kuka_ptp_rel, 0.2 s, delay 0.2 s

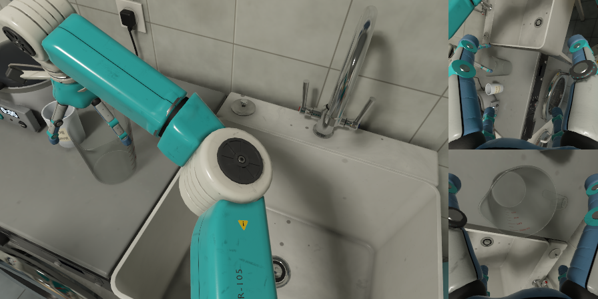R joints 96 45 -52 67 73 -106 104, 619 -245 496, 29 -9 -95, 37 -91 20, 126, tips 0 -87 114, 86 0 114, 0 86 114, -86 0 114. L joints 97 44 -21 115 -75 89 -74, 327 30 654, 18 -72 -67, -98 -12 -13, 126, tips 0 73 123, 73 0 123, 0 -73 123, -73 0 123. Torso joints 331. Camera 136 -287 899, 59 -26 -76, -38 -93 3

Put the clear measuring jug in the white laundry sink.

R: PTP_REL {A1 -2.21, A2 -0.84, A3 -0.40, A4 0.31, A5 -1.22, A6 2.08, A7 0.48}
R: SET_thumb({thumb_x 0.0, thumb_y 1.6, thumb_z 1.1})
R: SET_index({index_x -2.3, index_y 0.0, index_z 1.1})
R: SET_middle({middle_x 0.0, middle_y -2.3, middle_z 1.1})
R: SET_ring({ring_x 2.3, ring_y 0.0, ring_z 1.1})
